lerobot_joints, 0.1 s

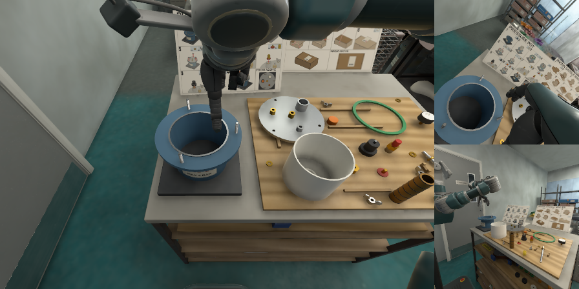R joints 117 33 -82 126 85 -97 92, 416 -2 297, 0 0 -100, 100 0 0, 96, tips 15 -12 123, 23 105 124, 6 106 125, -10 40 70, -21 38 62. Torso joints 650. Base. Head 0 52. Camera 128 -3 535, 62 0 -79, 0 -100 0
{"j1.pos": 117.4, "j2.pos": 33.0, "j3.pos": -82.4, "j4.pos": 125.6, "j5.pos": 84.8, "j6.pos": -96.6, "j7.pos": 91.8, "grip.pos": 100, "thumb_x.pos": 15.1, "thumb_y.pos": -12.3, "thumb_z.pos": 123.0, "index_x.pos": 23.2, "index_y.pos": 105.3, "index_z.pos": 124.4, "middle_x.pos": 6.1, "middle_y.pos": 106.3, "middle_z.pos": 125.3, "ring_x.pos": -10.2, "ring_y.pos": 39.7, "ring_z.pos": 69.7, "little_x.pos": -21.4, "little_y.pos": 38.4, "little_z.pos": 62.0, "t1.pos": 650.4, "forward.pos": 0.0, "left.pos": 0.0, "turn_left.pos": 0.0, "pan.pos": 0.0, "tilt.pos": 51.6}

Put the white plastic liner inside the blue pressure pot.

{"j1.pos": 118.2, "j2.pos": 33.1, "j3.pos": -81.4, "j4.pos": 124.5, "j5.pos": 86.0, "j6.pos": -97.2, "j7.pos": 90.7, "grip.pos": 91, "thumb_x.pos": 15.1, "thumb_y.pos": -3.2, "thumb_z.pos": 124.0, "index_x.pos": 23.8, "index_y.pos": 92.8, "index_z.pos": 125.5, "middle_x.pos": 6.1, "middle_y.pos": 96.6, "middle_z.pos": 125.3, "ring_x.pos": -10.2, "ring_y.pos": 39.9, "ring_z.pos": 66.6, "little_x.pos": -21.5, "little_y.pos": 39.5, "little_z.pos": 59.7, "t1.pos": 650.4, "forward.pos": 0.0, "left.pos": 0.0, "turn_left.pos": 0.0, "pan.pos": 0.0, "tilt.pos": 51.6}
